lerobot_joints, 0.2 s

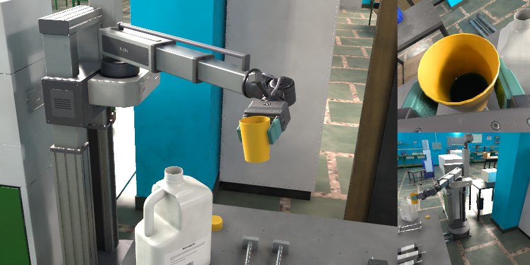R joints 34 167 167 -72 -72 -86, 610 -583 328, -25 -92 -29, -94 31 -17, 66. Torso joints 792. Base. Camera 684 -1627 773, -18 90 -39, 98 21 2
{"j1.pos": 34.3, "j2.pos": 167.1, "j3.pos": 167.1, "j4.pos": -72.0, "j5.pos": -71.9, "j6.pos": -85.6, "grip.pos": 70, "t1.pos": 792.2, "forward.pos": 0.0, "left.pos": 0.0, "turn_left.pos": 0.0}

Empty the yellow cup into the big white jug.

{"j1.pos": 39.4, "j2.pos": 153.9, "j3.pos": 153.8, "j4.pos": -69.5, "j5.pos": -58.9, "j6.pos": -82.0, "grip.pos": 67, "t1.pos": 792.2, "forward.pos": 0.0, "left.pos": -0.1, "turn_left.pos": 0.0}
